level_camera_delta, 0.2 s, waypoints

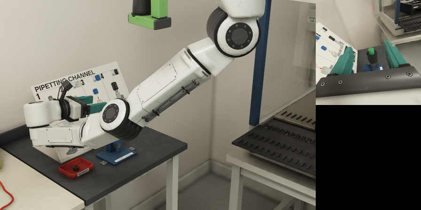R -213 596 1391, 72 14 68, 69 0 -73, 70. Base. Camera 840, 0 40 92, 100 0 0

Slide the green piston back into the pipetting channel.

done
